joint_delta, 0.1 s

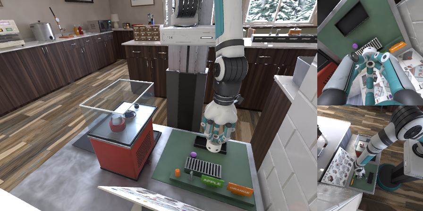R joints -26 55 99 0 26 26, 536 235 188, 0 0 -100, 100 0 0, 16, tips 0 -16 146, 16 -5 146, 10 13 146, -10 13 146, -15 -5 146. Torso joints 847. Base. Camera 976 197 576, -79 -32 -53, -35 93 -4

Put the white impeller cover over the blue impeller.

R545426561496517459485t500513493i483504489m488485489r512487490l515506491 B500500500
